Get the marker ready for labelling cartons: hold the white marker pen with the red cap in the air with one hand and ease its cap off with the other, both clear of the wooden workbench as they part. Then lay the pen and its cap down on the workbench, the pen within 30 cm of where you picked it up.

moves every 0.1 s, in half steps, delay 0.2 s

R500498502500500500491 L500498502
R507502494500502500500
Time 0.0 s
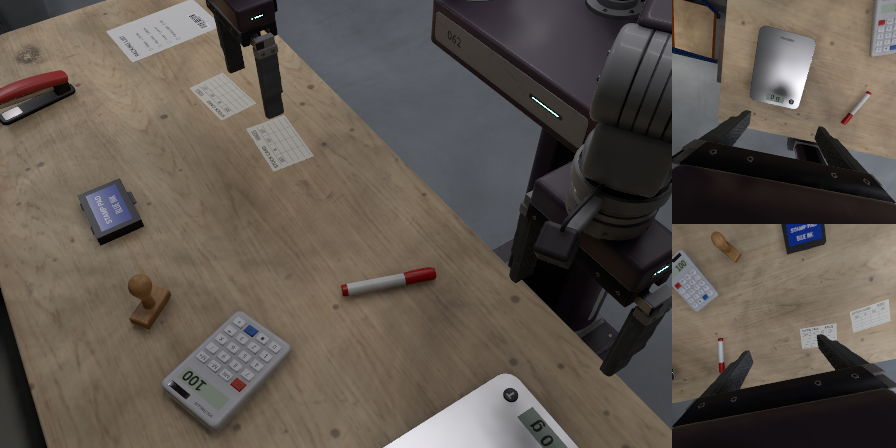C549 R465636427500600500448500586110e513558468 L548634332500600500448500586110e580550386

R516508480500504500483
R534518456500510500500
R551530432500514500491
R562540414500518500500
R566546406498520500491
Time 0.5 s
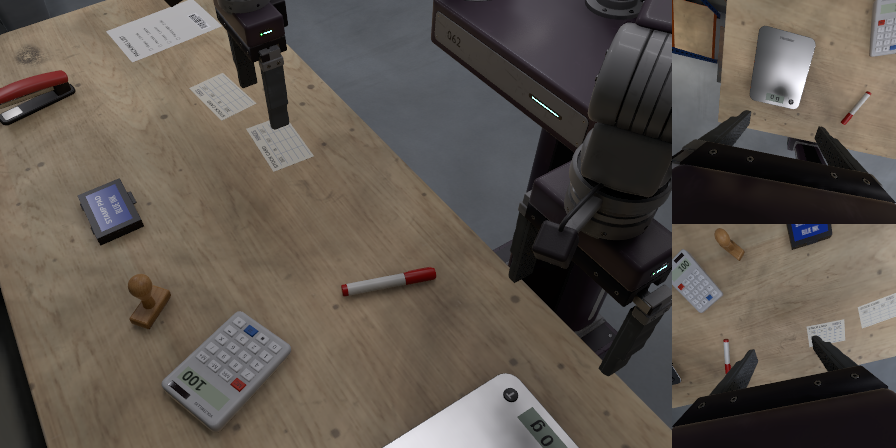C549 R471640418500600501454500589084e515560463 L548634332500600500448500586110e580550386

R568550406498520500500
R566554406498520500492 L501498504
R565560409498518500500
R562566414498518498491
R554572425498516498500
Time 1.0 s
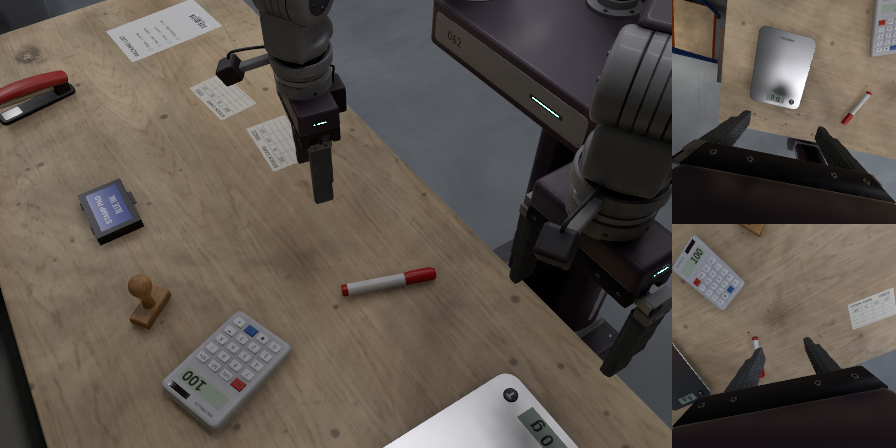C549 R489654393500600501471499596067e520572447 L548635332500600500448500586110e580550386

R541574442498512500492
R527564464496508501500
R513546483
R503524495
hold
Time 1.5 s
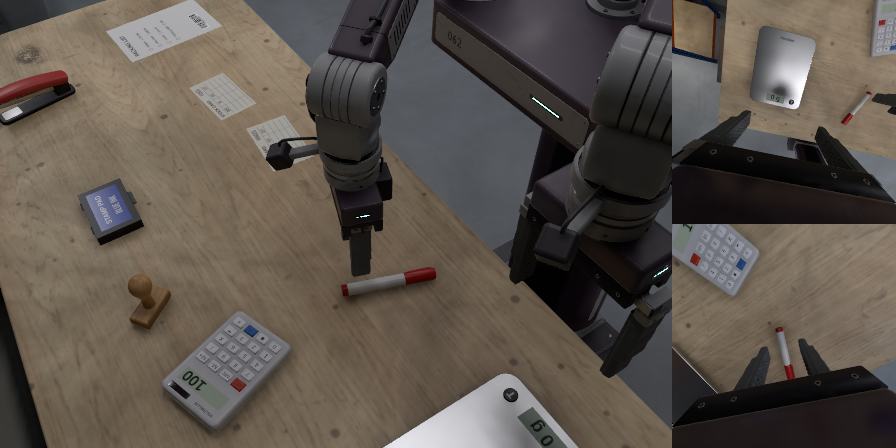C549 R498671380500600500480499598050e523588437 L548635332500600500448500586110e580550386

R500500502
hold
hold
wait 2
R501496506
hold
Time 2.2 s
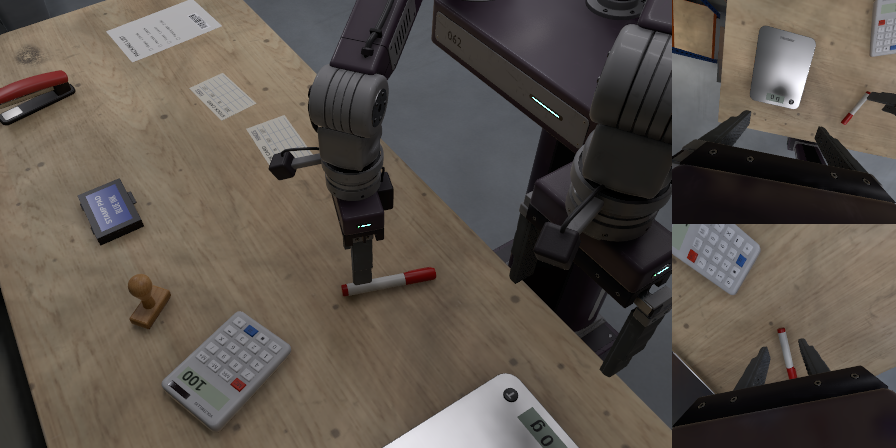C549 R498672379500600500480500598050e523588437 L548635332500600500448500586110e580550386

hold
R501498504
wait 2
R500514502
R502534502500502500500
R502554500
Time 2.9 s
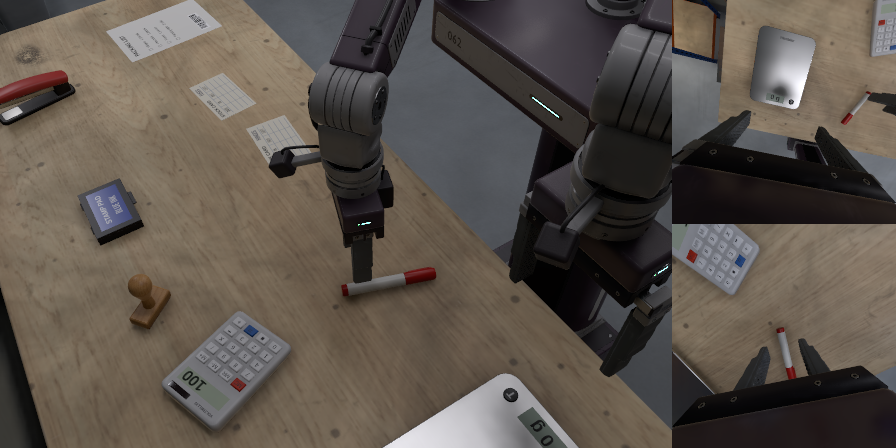C549 R498672380500600500480500598050e523588437 L548635332500600500448500586110e580550386

R502566500
R500556500500500500500
R500536502
R500518502
R503508504
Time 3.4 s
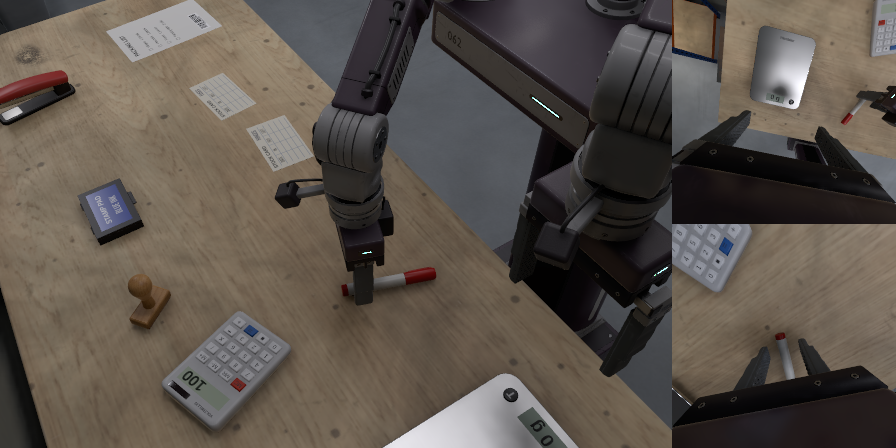C549 R499686379500600500481500598050e523597434 L548635332500600500448500586110e580550386

hold
hold
hold
R500498502500500500460
R500498502500500500460
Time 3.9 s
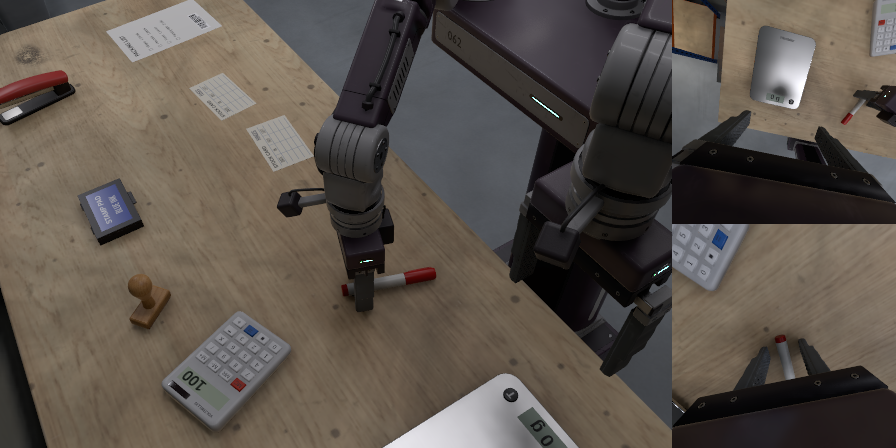C549 R499688379500600500481500598050e523598434 L548634332500600500448500586110e580550386

R501498504500500500460
R501498504500500500484
hold
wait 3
R501490504 L494502511498508502491
R501478504500502500500 L486506521495518507483
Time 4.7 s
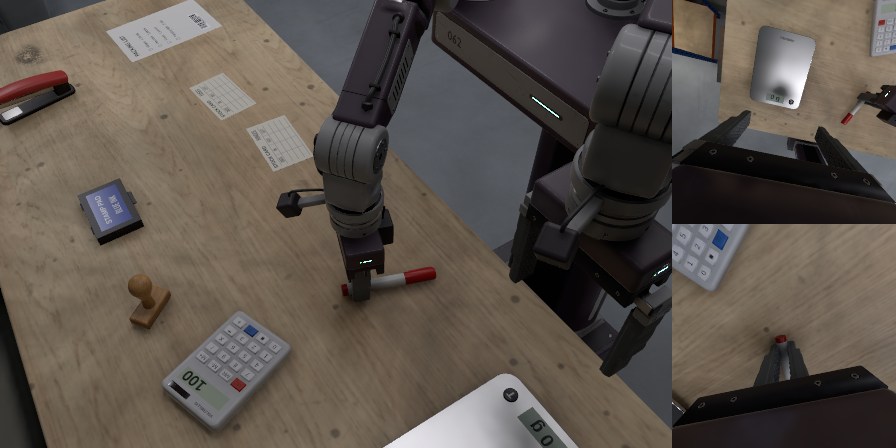C549 R499688379500600500481500598016e523598434 L548635332500600500448500586110e580550386

R497458507500506500500 L473514536493536514500
R494442509500514500500 L462522551492550520476
R489432515500530500500 L452526563495560524500
R484432522500544500500 L447530570497564525491
R479444525500552500500 L444534575499566527500
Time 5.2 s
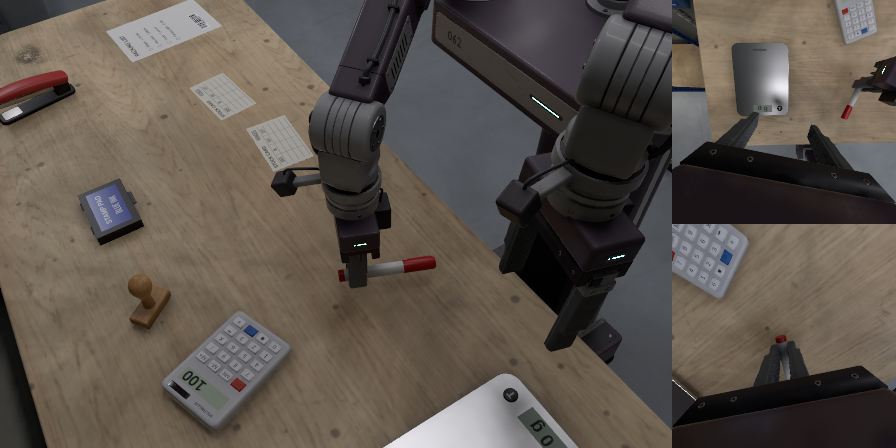C549 R497677380500600500493500600016e522590436 L540640342486599497481500598085e582546393

R477460527500554500500 L443536577502568528491
R477472525500554500500 L439540580506566527500
R480480523500550500500 L439544580510562527492
R484486520500542500500 L443544571508550521500
R487490517500532502500 L453540557507536515491
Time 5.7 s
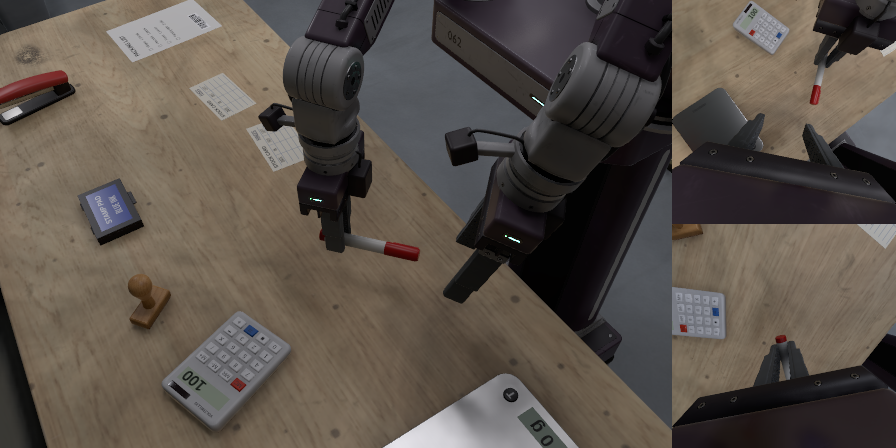C549 R491667386500600500539500592016e520582441 L524650362467593515540500592059e578548392

R492492512500522502500 L467530540506520509500
R496496509500514500500 L480518523503510505500
L490508512
R501498504
hold
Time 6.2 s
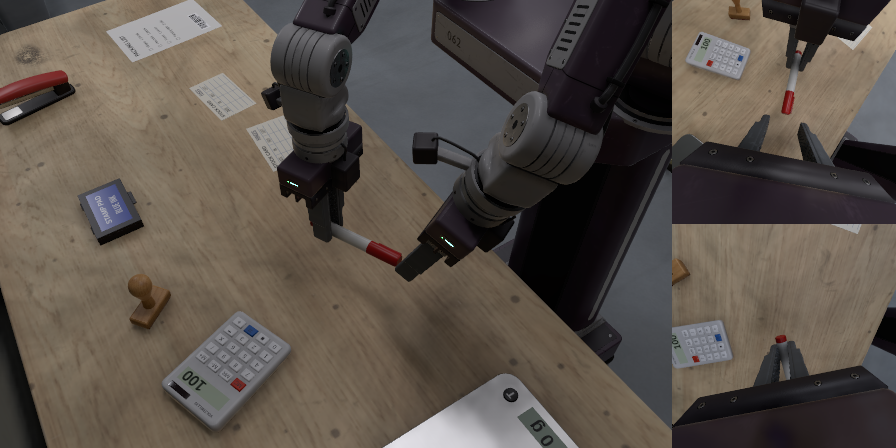C549 R489666389500600500556500583016e519580442 L516658370464590524556500583050e572552388

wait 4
L501496504
hold
hold
hold
L494506509
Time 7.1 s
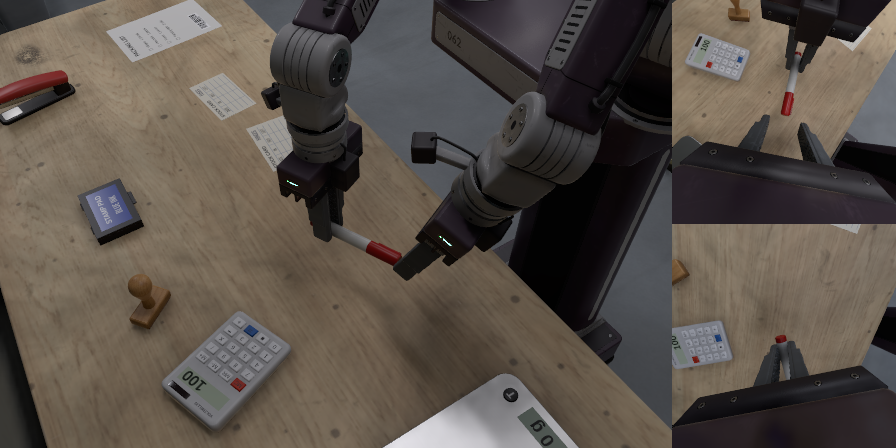C549 R489666389500600500556500583016e519580442 L516657371463590524556500583050e572552388

L483514516
L472522522500500498500
L465524526
L470522525
L481514516498498500500
L492506510
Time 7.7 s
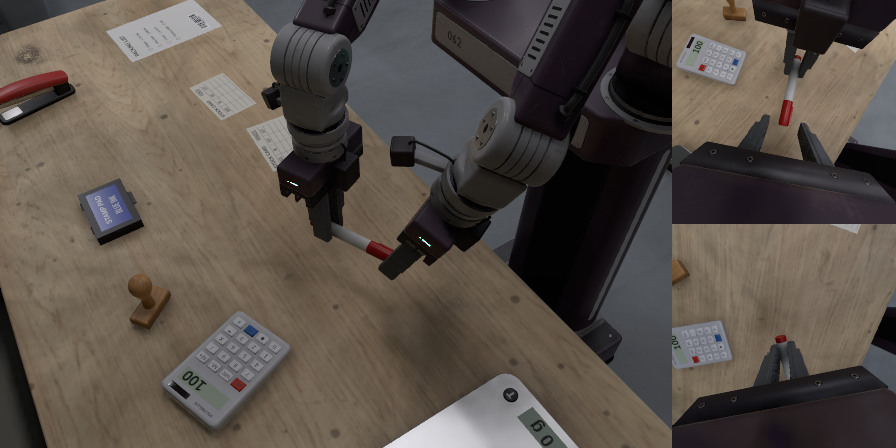C549 R489666388500600500556500583016e519580442 L510663375464590524556500583050e566555388

L497500505500500500500
hold
hold
hold
L501498504500500500460
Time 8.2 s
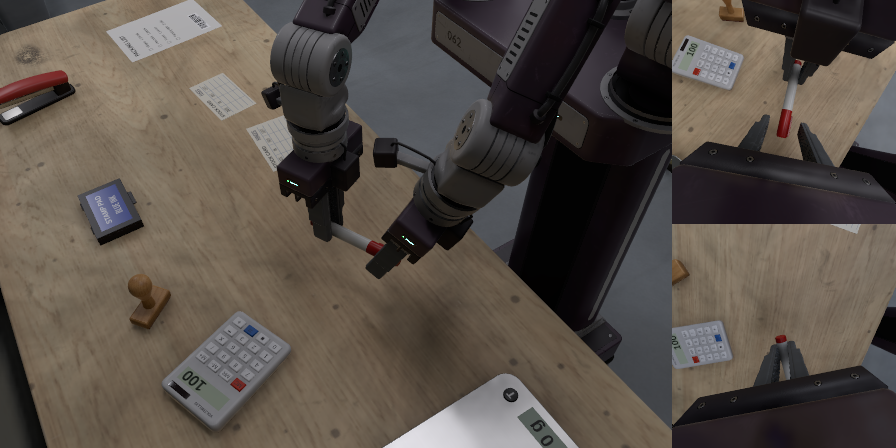C549 R489666388500600500556500583016e519580442 L508664376465590524556500583050e565555389

L501498504500500500460
L501498504500500500460
L500498502498500500465
hold
L500498502500500500500
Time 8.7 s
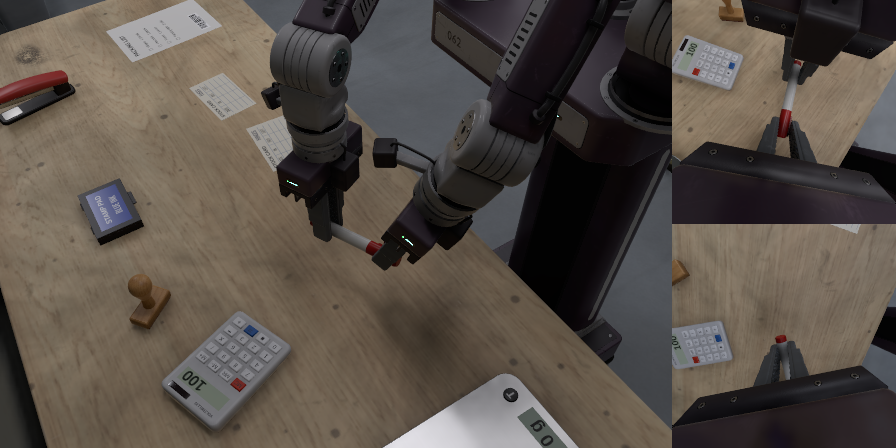C549 R489666388500600500556500583016e519580442 L508664376465590524555500583020e565555389

hold
hold
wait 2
L504498501
L508498498
L513498495
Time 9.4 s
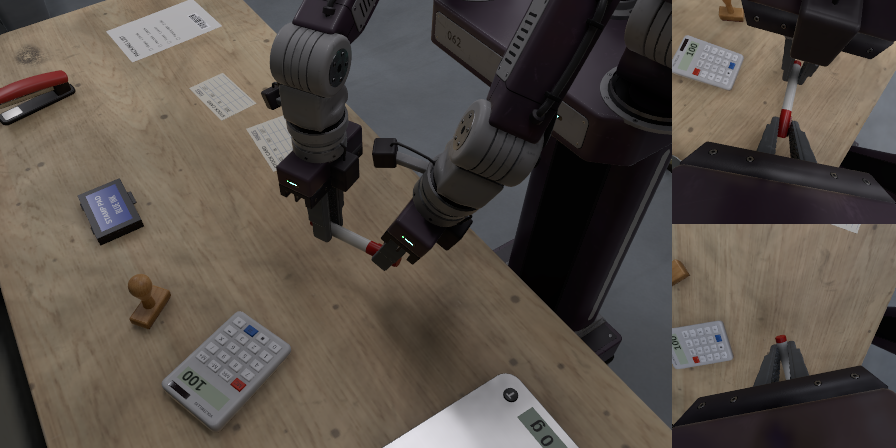C549 R489666388500600500556500583016e519580442 L508664376465590524556500583020e565555389

L516498490
L520498488
L518498490
L519498492
L521498492
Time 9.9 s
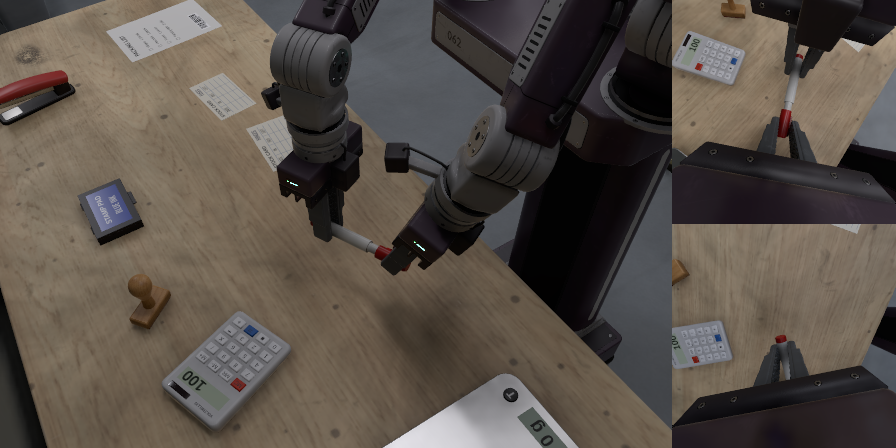C549 R489666389500600500556500583016e519580442 L512664374464590524555500583020e567555387

L524498487
L527500484
L528500486
L522498489
L513498495
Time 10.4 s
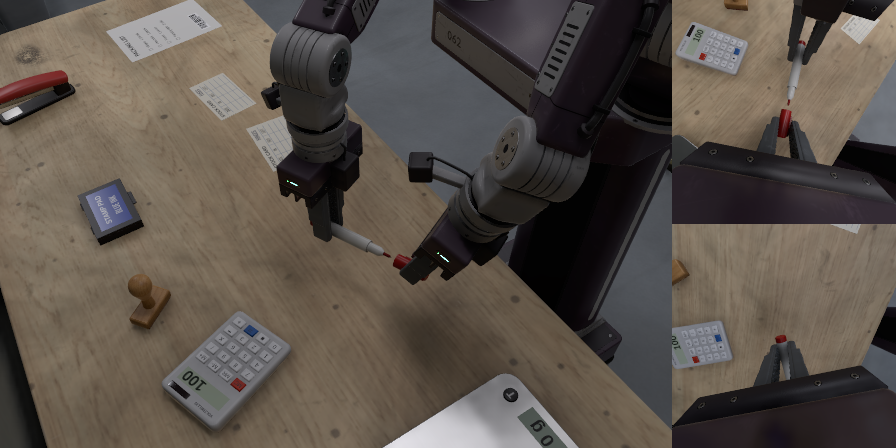C549 R489666388500600500556500583016e519580442 L518664370464590524555500583020e570555385

hold
L500498502
hold
hold
R501512504 L506512499
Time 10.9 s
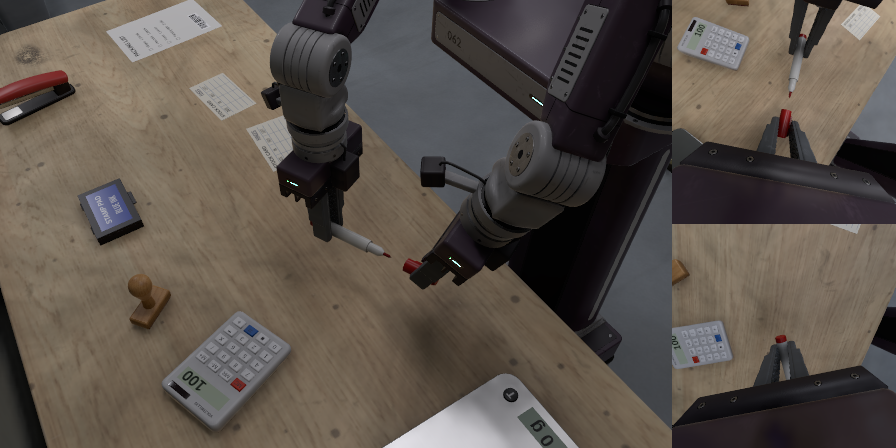C549 R489666389500600500556500583016e519580442 L519664369465590524555500583020e571554385

R501532504 L511530496
R500558502 L517556492500500502500
R500576502 L518576490
R500576502 L516578490
R500562502 L509564496
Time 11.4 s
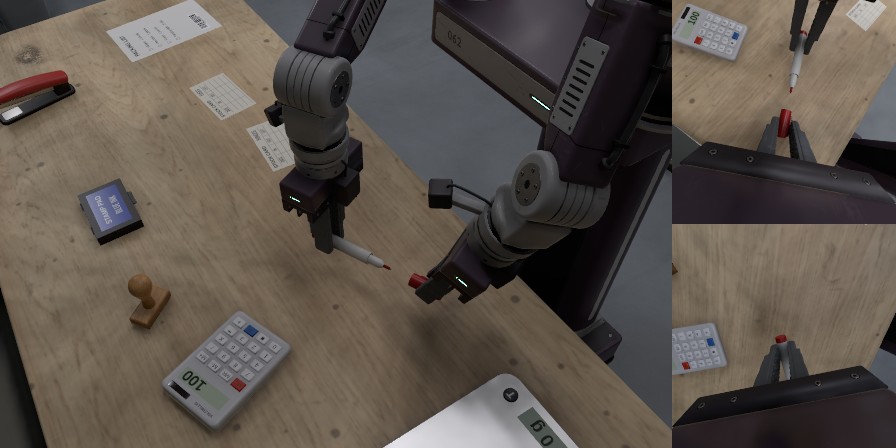C549 R489677389500600500556500583016e518585440 L522675367464590525556499583020e568561378

R503542504 L504544501
R503526504 L503526504
R501512504 L503512504
R500504502 L502504502
L500500502
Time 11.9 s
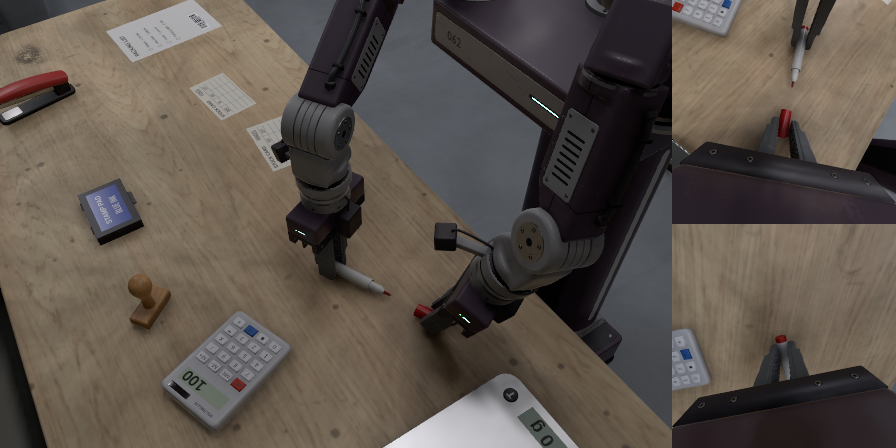C549 R489688389500600500556500583016e517591439 L524687366464590524556500583020e565568372

hold
hold
hold
L500498502
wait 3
R501498504500500500529 L500498502500500500525
hold
hold
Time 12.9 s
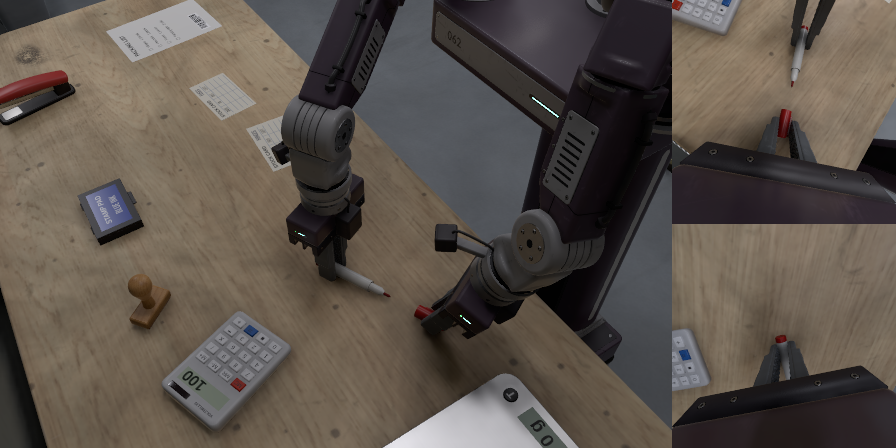C549 R489688389500600500556500583016e517591439 L524687366464590524556500583020e565568372

hold
R500498502500500500509 L501498504500500500509
R500486502 L506486501
R501468504500500500510 L513470495498500500510
R497436507 L524440487
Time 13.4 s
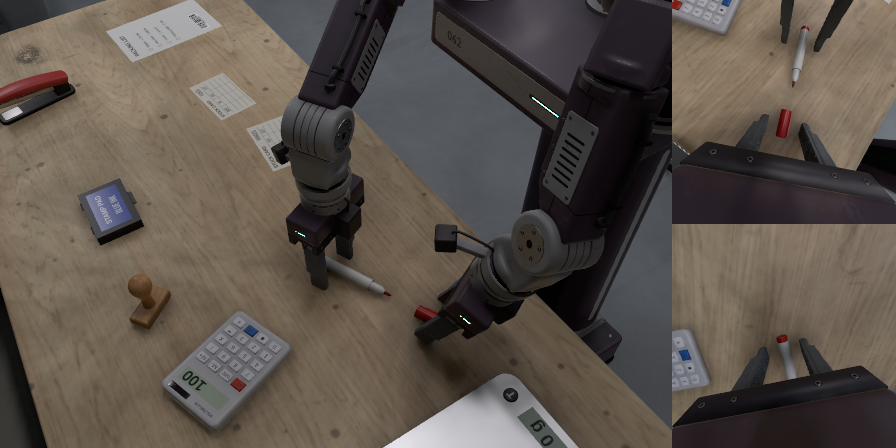C549 R489687388500600500556500583054e517591439 L524686366464590525556500583054e566567372

R494408509500500500509 L535412480500500500509
R488400513 L538402478
R485408515500500500510 L535408480500500500510
R484432513 L526430486
R488458509 L516456490
